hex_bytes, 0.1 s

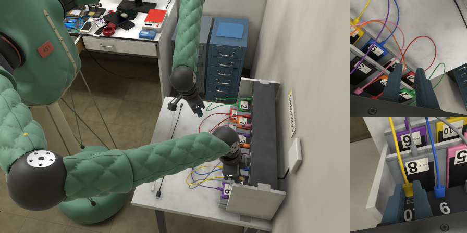R 191 884 476, 30 95 -6, 21 0 98, 15. L 68 842 746, 28 95 12, -40 0 92, 21. Base. Camera 1080, -2 76 65, 100 3 0

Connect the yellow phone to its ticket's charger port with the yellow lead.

7DC7F0811800800800FFF800800800800800800CFC800800800
